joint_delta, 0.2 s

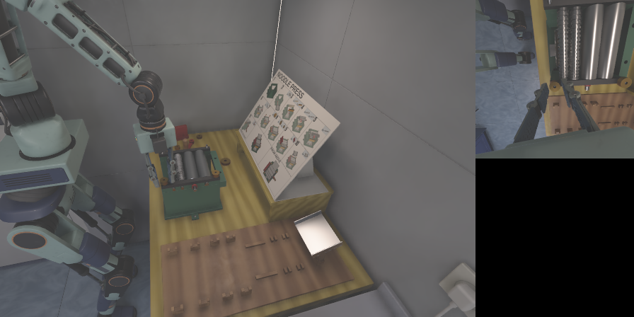R joints 64 19 40 124 -19 42 -113, 363 -183 176, 0 0 -100, 98 20 0, 33. Torso joints 388. Base. Camera 403 -780 700, 24 75 -62, 96 -28 4

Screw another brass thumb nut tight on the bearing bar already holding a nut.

R503501503500498500477480 B500500500
